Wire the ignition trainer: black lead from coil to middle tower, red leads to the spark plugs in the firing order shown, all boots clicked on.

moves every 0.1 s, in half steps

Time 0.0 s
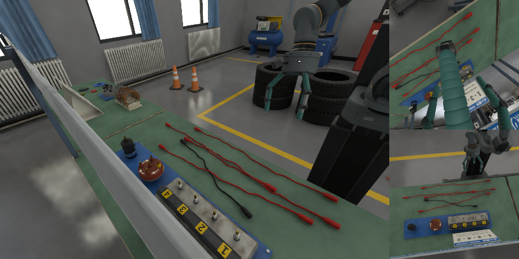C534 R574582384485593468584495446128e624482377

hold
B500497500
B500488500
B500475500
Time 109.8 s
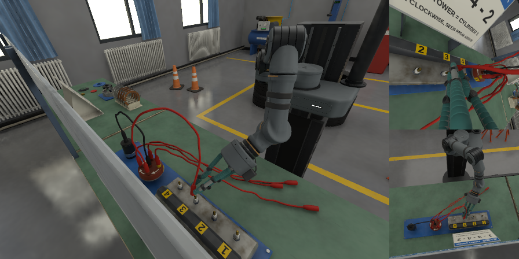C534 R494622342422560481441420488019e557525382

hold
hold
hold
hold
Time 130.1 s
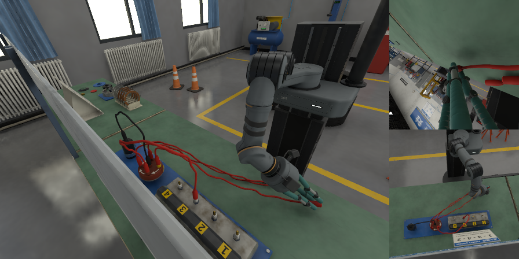C534 R591642339574564480438576517019e543539371

hold
R489478497498498509500
R477456492499494519500
R475448490499490527500
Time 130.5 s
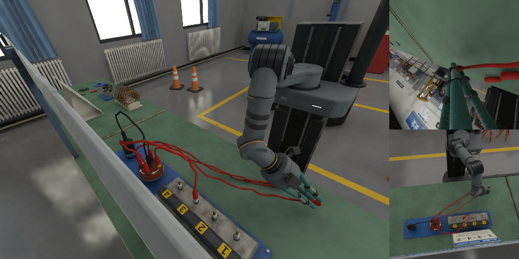C534 R588637338569569481432572515019e545531372

R475452490499488534500
R473454491498488536500
R473454491498488536500
R470454490499488535500
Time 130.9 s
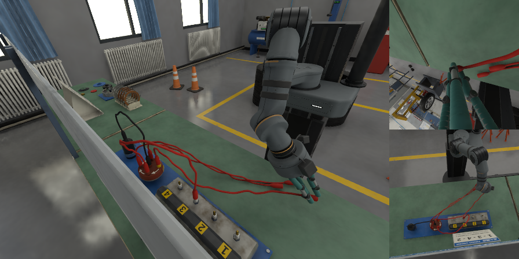C534 R582626336551585484415552507019e555513376

R466456489499488535500
R461460486498488538500
R458462485498488538500
R456464485498488538500
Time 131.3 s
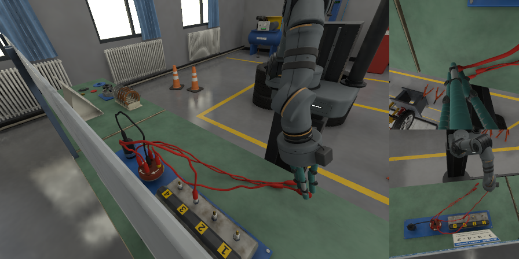C534 R574617333527595486404527498019e565501380

R454468484500490537500
R451472480500490537500
R447474480498488538500
R443480481499488540500
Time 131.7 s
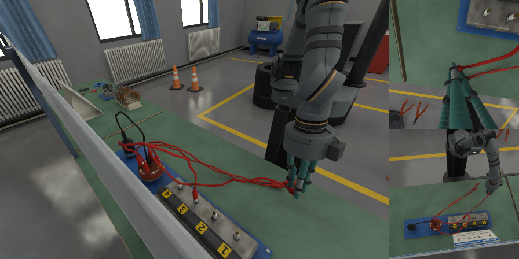C534 R564610329502599485401500489019e572496381

R443484481499490540500
R442488477498490538500
R442492477498488538500
R440496479499488540500
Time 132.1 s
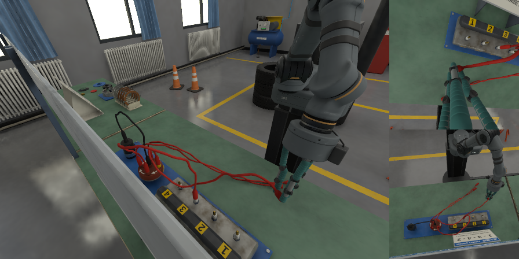C534 R551607324476595482406473481019e577495378

R440500479499490540500
R441504475496490538500
R441510475496488538500
R444516478496488538500
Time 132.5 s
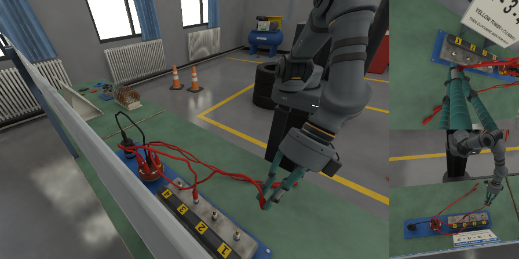C534 R539608319452585477419448474019e579500372

R448522477496488538500
R450538477496490532500
R448552477496492524500
R454552484497496513500
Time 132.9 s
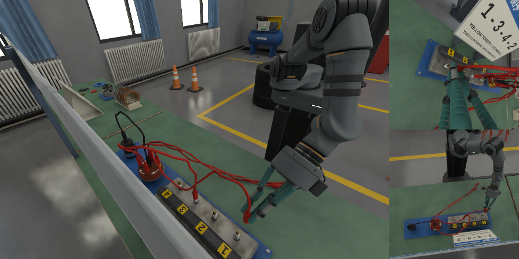C534 R530615315437573472433431471019e577513364

R466542491
R482524497501500502500
hold
hold
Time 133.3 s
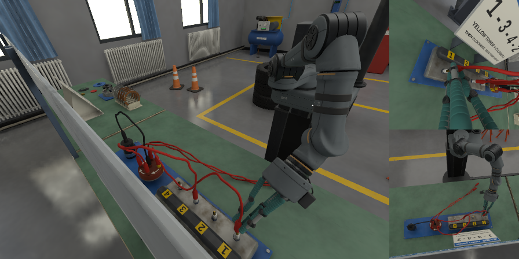C534 R524622313434570471437428470019e574519362

hold
hold
hold
hold
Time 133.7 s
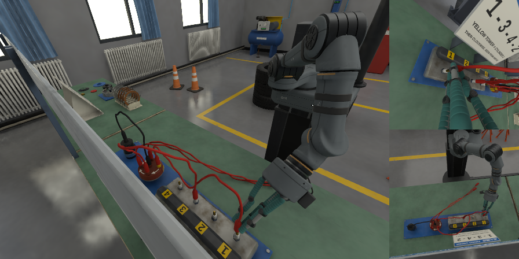C534 R524622313434570471437428470019e574519362

hold
hold
hold
hold
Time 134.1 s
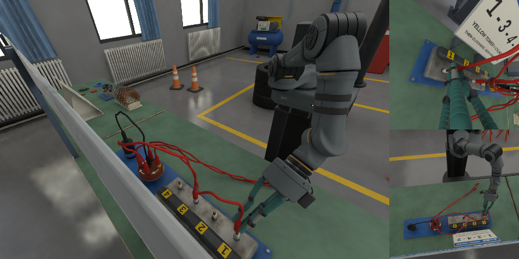C534 R524622313434570471437428470019e574519362

hold
R502508501500498500500
R505516503502496501500
R502518501
